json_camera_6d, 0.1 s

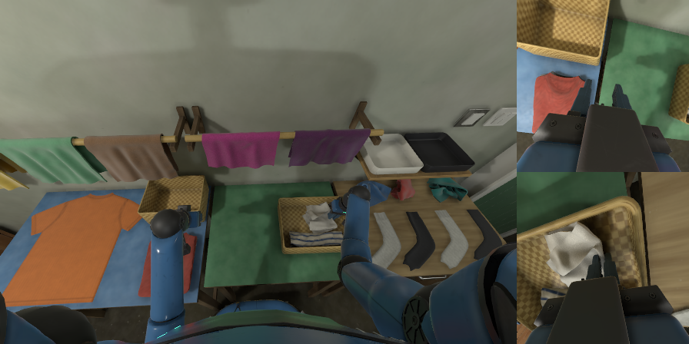R 352 210 948, -17 54 82, 98 16 9, 9. L -240 168 731, -3 15 99, 100 -4 3, 40. Base. Head -3 52. Camera 1684, 0 -62 -78
{"right": {"position": [0.352, 0.210, 0.948], "rotation": [0.083, -0.824, 0.561, 0.983, 0.162, 0.091], "gripper": 0.009}, "left": {"position": [-0.240, 0.168, 0.731], "rotation": [-0.042, -0.987, 0.154, 0.999, -0.037, 0.035], "gripper": 0.040}, "base": [0.000, 0.000, 0.000], "head": [-0.053, 0.900]}

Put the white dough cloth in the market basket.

{"right": {"position": [0.354, 0.209, 0.949], "rotation": [0.088, -0.829, 0.553, 0.986, 0.152, 0.070], "gripper": 0.005}, "left": {"position": [-0.240, 0.168, 0.731], "rotation": [-0.042, -0.987, 0.154, 0.999, -0.037, 0.035], "gripper": 0.040}, "base": [0.000, 0.000, 0.000], "head": [-0.053, 0.900]}
